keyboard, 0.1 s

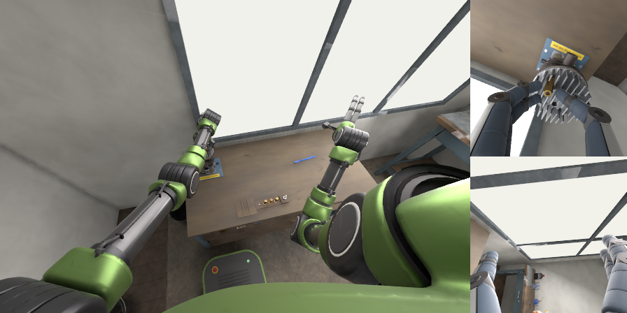R 487 494 561, 46 0 89, 0 -100 0, 126, tips 0 -87 139, 12 86 140, -12 85 140. L -163 750 578, 4 98 20, -86 13 -49, 21, tips 0 19 146, 12 -18 146, -12 -19 146. Base. Camera 1029, 0 82 57, 100 0 0

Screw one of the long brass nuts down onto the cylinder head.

R> x1 L> r1 i1 q11 l3 x1
